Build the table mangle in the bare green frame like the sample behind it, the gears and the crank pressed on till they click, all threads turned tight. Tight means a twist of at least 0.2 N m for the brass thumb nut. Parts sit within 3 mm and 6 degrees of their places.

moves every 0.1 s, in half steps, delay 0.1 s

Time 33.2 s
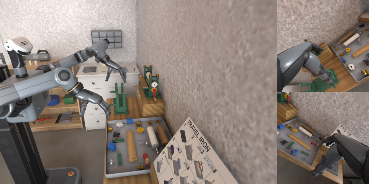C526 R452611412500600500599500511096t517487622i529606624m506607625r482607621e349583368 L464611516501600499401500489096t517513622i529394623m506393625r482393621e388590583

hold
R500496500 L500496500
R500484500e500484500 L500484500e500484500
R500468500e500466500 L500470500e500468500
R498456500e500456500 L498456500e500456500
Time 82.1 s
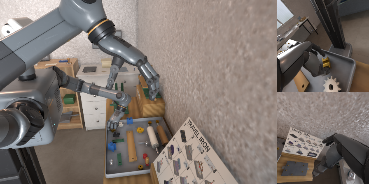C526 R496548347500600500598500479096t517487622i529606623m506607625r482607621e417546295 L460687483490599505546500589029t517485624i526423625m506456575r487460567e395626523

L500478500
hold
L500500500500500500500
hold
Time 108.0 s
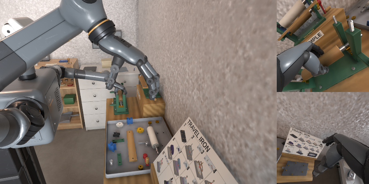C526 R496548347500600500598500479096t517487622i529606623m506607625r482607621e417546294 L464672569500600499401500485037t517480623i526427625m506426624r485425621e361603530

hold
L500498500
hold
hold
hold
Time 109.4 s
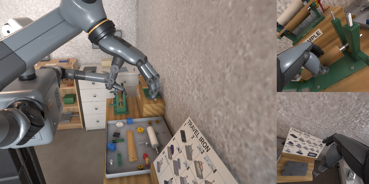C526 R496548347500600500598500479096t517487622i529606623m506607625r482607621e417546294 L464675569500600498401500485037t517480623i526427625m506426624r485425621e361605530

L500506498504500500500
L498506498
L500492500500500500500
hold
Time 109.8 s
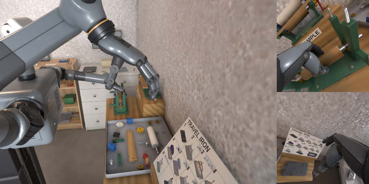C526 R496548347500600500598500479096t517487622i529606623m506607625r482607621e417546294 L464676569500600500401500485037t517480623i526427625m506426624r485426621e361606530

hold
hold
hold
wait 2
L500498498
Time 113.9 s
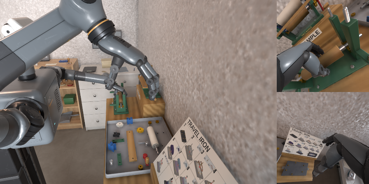C526 R496548347500600500598500479096t517487622i529606623m506607625r482607621e417546294 L464677569500600501401500485051t517487624i527420625m506420624r484420621e361606530

hold
hold
L500488500
L500476500
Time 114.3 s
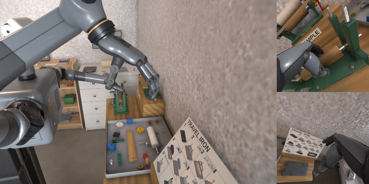C526 R496548347500600500598500479096t517487622i529606623m506607625r482607621e417546294 L464677569500600501401500485051t517487624i527420625m506420624r484420621e361606530

L500458500
L498446498
L498452498
L500468498
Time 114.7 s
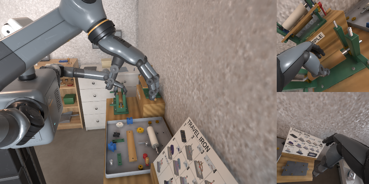C526 R496548347500600500598500479096t517487622i529606623m506607625r482607621e417546294 L464667569500600501401500485051t517487624i527420625m506420624r484420621e360602530

L500484500
hold
hold
hold
hold
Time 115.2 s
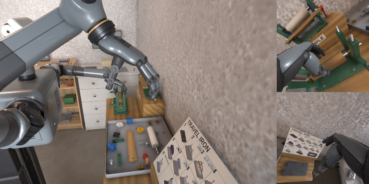C526 R496548347500600500598500479096t517487622i529606623m506607625r482607621e417546294 L464664569500600501401500485051t517487624i527420625m506420624r484420621e359600530

Lt499502501i500496501m500504498r500501500
Lt499510501i501488501m500517489r501515495
Lt500519500i502480500m500530472r503533478
Lt500522498i502480498m500531459r502536459
Lt500516497m500517465r501523455
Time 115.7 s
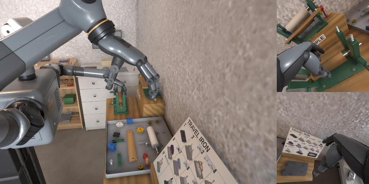C526 R496548347500600500598500479096t517487622i529606623m506607625r482607621e417546294 L464664569500600501401500485061t516501624i528403626m506444605r486445608e359600530

Lt500508498m500506479r500509470
Lm500501492r500502488
Lm500501496r500500494
L500498498t501495502i500502501
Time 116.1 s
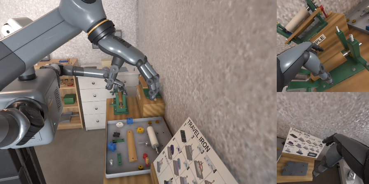C526 R496548347500600500598500479096t517487622i529606623m506607625r482607621e417546294 L464664569500600501401500485070t516512622i529395624m506456577r487460570e359600530

L502490490t500489501i499508501
L505478478t500489501i499511501
L510460458t500489499i499512499
L513444441t500490494i499511494
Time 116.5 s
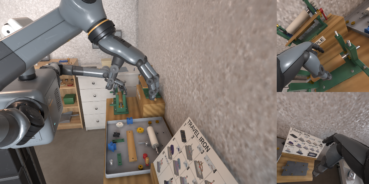C526 R496548347500600500598500479096t517487622i529606623m506607625r482607621e417546294 L464661566500600501401500485055t517501624i528405625m506456575r487459567e358599530

L515432429t500487487i499512488
L517430423t500488487i499511488
L520444419t500494500i499506500m500500499r500500499e498478502
L520466417498502500500t500501498i500500498m500500501r500501500
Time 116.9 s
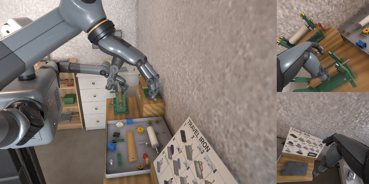C526 R496548347500600500598500479096t517487622i529606623m506607625r482607621e417546295 L468647550500600502401500485032t517486611i527421613m506456575r487459567e356595530

L522500411t500500499i500500499m500500501
L522526407t501491495i500509494m500500498r500500498
L522538405t500500498i500499498m500500499r500499500
L522542405t500499500i500501500
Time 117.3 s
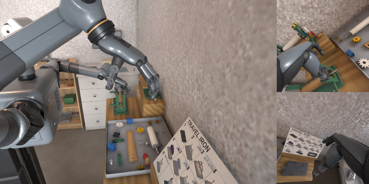C526 R496548347500600500598500479096t517487622i529606623m506607625r482607621e417546294 L473648531500600501401500485026t517482611i526425612m506456574r487460566e358592531

L522544405t500493498i499506498m500500498r500500499
L522544405t500502500i500499500m500500501r500501500
L522544405t501495499i500505498m500500499r500500499
L522544405t500505498i501495498m500500502r500500501
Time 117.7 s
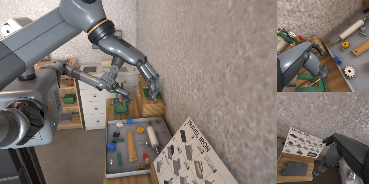C526 R496548347500600500598500479096t517487622i529606623m506607625r482607621e417546294 L478657510500600501401500485024t517481610i526426611m506456574r487460566e366597533

L522544405r500500501
L522544403
L522544403498502500500
L520544403
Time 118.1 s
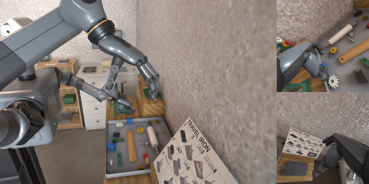C526 R496548347500600500598500479096t517487622i529606623m506607625r482607621e417546294 L483667489500600501401500486028t517484608i527423609m506456575r487460567e377615530

L520544405
L522542405
L522542405e554558450
L522544407e552550448
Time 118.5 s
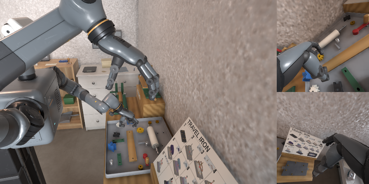C526 R496548347500600500598500479096t517487622i529606623m506607625r482607621e417546294 L487676469500600500401500486029t517484608i527423609m506456575r487460567e388631520

L520546417e542544450
L515548433e530536455
L508542460
L503534484
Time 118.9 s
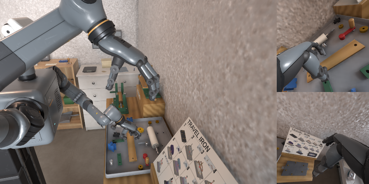C526 R496548347500600500598500479096t517487622i529606623m506607625r482607621e417546295 L491686452500600501401500486029t517484608i527423609m506456575r487460567e398641509

L500518498
hold
L500502500
L500502500
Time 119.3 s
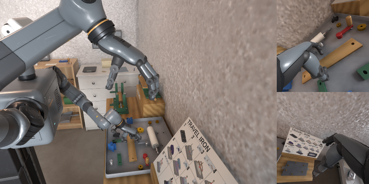C526 R496548347500600500598500479096t517487622i529606623m506607625r482607621e417546295 L492689451500600500401500486029t517484608i527423609m506456575r487460567e398642507

hold
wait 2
L498502500
L498506500
L498510500498502500500
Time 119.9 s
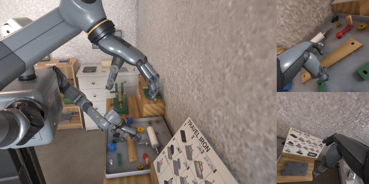C526 R496548347500600500598500479096t517487622i529606623m506607625r482607621e417546295 L491690451500600500401500486029t517484608i527423609m506456575r487460567e398642507

L500512500
L500512502
L500512500
L500510500
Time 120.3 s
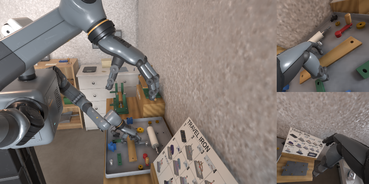C526 R496548347500600500598500479096t517487622i529606623m506607625r482607621e417546295 L491692451500600499401500487029t517484608i527423609m506456575r487460567e397643507

L500510500
L500510500
L500510500
L500508500
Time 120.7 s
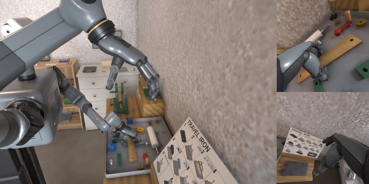C526 R496548347500600500598500479096t517487622i529606623m506607625r482607621e417546295 L491695451500600499401500487029t517484608i527423609m506456575r487460567e397643507

L500500500
hold
hold
hold
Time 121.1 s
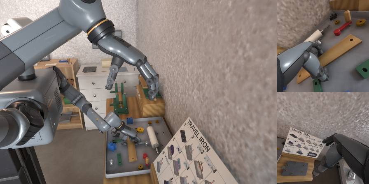C526 R496548347500600500598500479096t517487622i529606623m506607625r482607621e417546295 L491695451500600499401500487029t517485608i527423609m506456575r487460567e397643506

hold
Lt500501500
Lt500497500i500503500
L498502500t500491500i499508500
Lt500496500i500501500
L498504500t500498499i500502499m500500499r500500499
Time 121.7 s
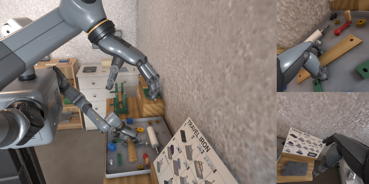C526 R496548347500600500598500479096t517487622i529606623m506607625r482607621e417546295 L491695451500600499401500487025t517482608i527425609m506456575r487460567e397643506

Lt501496499i500504498m500500497r500500497
Li500506498
L500504502t501495499i500507499m500500497r500500497
Lt501494499m500500497r500500497
Lm500500497r500500497
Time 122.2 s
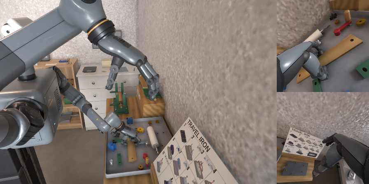C526 R496548347500600500598500479096t517487622i529606623m506607625r482607621e417546295 L491695451500600499401500487025t517482607i527426608m506456572r487460564e397643506

Lm500500497r500500497
hold
Lm500500497r500499497
hold
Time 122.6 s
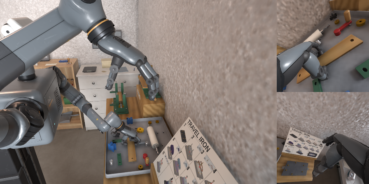C526 R496548347500600500598500479096t517487622i529606623m506607625r482607621e417546295 L491695451500600499401500487025t517482607i526426608m506456568r487460560e397643506

L500502500
L500490500m500500497r500499498
L500472504
L501448522
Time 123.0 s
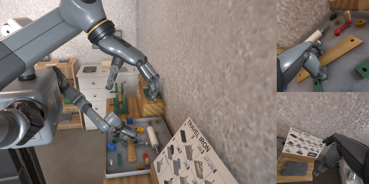C526 R496548347500600500598500479096t517487622i529606623m506607625r482607621e417546295 L491694451500600499401500487024t517482607i526426609m506456565r487458557e397643506

L500432542
L499428566
L498432584500498500500
L498434592e476444555
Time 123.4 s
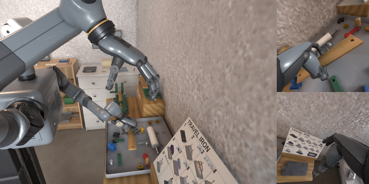C526 R496548347500600500598500479096t517487622i529606623m506607625r482607621e417546295 L491680462500600499401500487024t517482608i526426609m506456564r487458556e395638513

L498436592
L498434592
L494434590
L488434590502498500500
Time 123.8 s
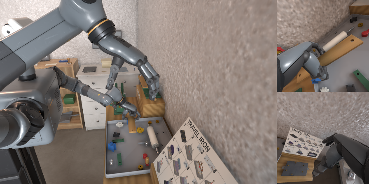C526 R496548347500600500598500479096t517487622i529606623m506607625r482607621e417546295 L491666482500600499401500486024t517482608i526426609m506456564r487458556e388626524

L484434589
L482436589500498502500
L480436591
L476440591
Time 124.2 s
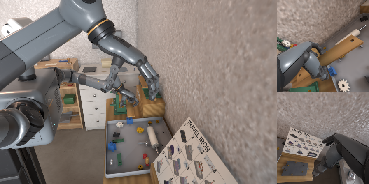C526 R496548347500600500598500479096t517487622i529606623m506607625r482607621e417546295 L487652501500600499401500485024t517482608i526426609m506456564r487458556e379611531

L470448593
L460466594500498500500
L452482598
L444492598502498500500
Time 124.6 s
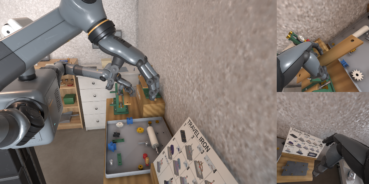C526 R496548347500600500598500479096t517487622i529606623m506607625r482607621e417546295 L479643521500600499401500485024t517482607i526426609m506456564r487458556e367598533

L440496595
L436500593
L434500591500498500500
L430500587
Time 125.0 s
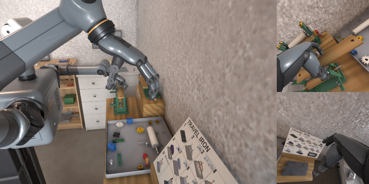C526 R496548347500600500598500479096t517487622i529606623m506607625r482607621e417546295 L466642542500600499401500484024t517481607i526426609m506456564r487458556e354601528

L428500585
L428508583502498502500
L430524579
L439552565
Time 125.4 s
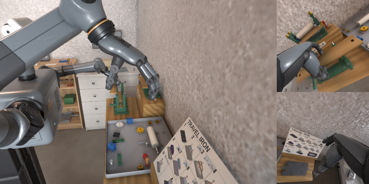C526 R496548347500600500598500479096t517487622i529606623m506607625r482607621e417546295 L450644560500600499402500483024t517481607i526426609m506456564r487458556e346605523

L454576550e485514485
L481592529
L503592512
L516568503
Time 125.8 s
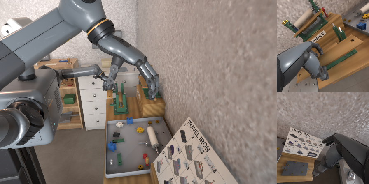C526 R496548347500600500598500479096t517487622i529606623m506607625r482607621e417546295 L443660569500600499402500483024t517481607i526426609m506456564r487458556e343609520

L516540501
L510516500
L504504500
hold
